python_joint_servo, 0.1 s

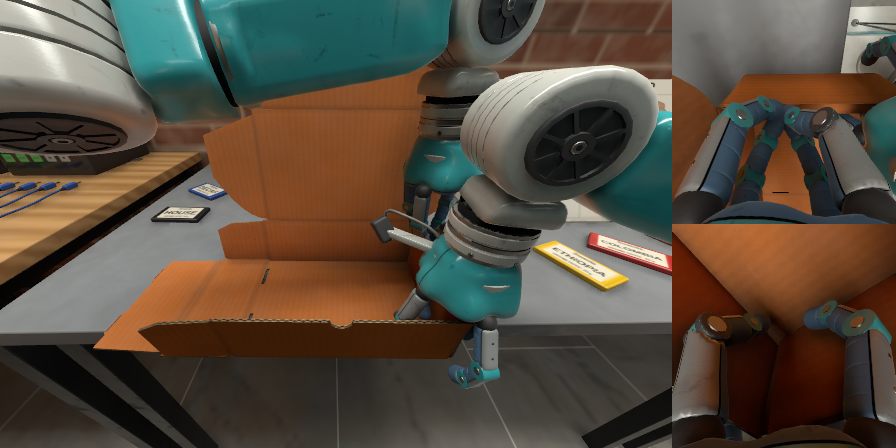R joints 40 31 -56 121 54 -105 163, 310 -114 803, -1 4 -100, 14 -99 -4, 45, tips 0 -23 123, 29 0 122, 0 35 123, -38 0 123. L joints 74 -4 -59 67 63 -95 122, 405 -121 874, 1 -7 -100, -72 -69 4, 0, tips 0 4 123, 9 0 123, 0 -7 125, -8 0 124. Torso joints 432. Base. Head 0 33. Camera 164 1 1045, 84 0 -54, 0 -100 0
right.servo_j([0.705, 0.541, -0.980, 2.118, 0.934, -1.833, 2.845])
right.gripper.move(0.045)
right.move_thumb(0.000, -0.023, 0.123)
right.move_index(0.029, 0.000, 0.122)
right.move_middle(0.000, 0.035, 0.123)
right.move_ring(-0.038, 0.000, 0.123)
left.servo_j([1.299, -0.065, -1.032, 1.171, 1.091, -1.653, 2.125])
left.gripper.move(0.000)
left.move_thumb(0.000, 0.004, 0.123)
left.move_index(0.009, 0.000, 0.123)
left.move_middle(0.000, -0.007, 0.125)
left.move_ring(-0.008, 0.000, 0.124)
torso.move(0.432)
base.move(0.000, 0.000, 0.000)
head.move(0.001, 0.574)

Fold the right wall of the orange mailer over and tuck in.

right.servo_j([0.707, 0.540, -0.977, 2.115, 0.938, -1.832, 2.841])
right.gripper.move(0.046)
right.move_thumb(0.000, -0.027, 0.123)
right.move_index(0.028, 0.000, 0.123)
right.move_middle(0.000, 0.032, 0.123)
right.move_ring(-0.033, 0.000, 0.123)
left.servo_j([1.284, -0.074, -1.048, 1.146, 1.086, -1.638, 2.114])
left.move_thumb(0.000, -0.002, 0.120)
left.move_index(-0.002, 0.000, 0.118)
left.move_middle(0.000, 0.006, 0.118)
left.move_ring(0.004, 0.000, 0.118)
head.move(-0.001, 0.574)
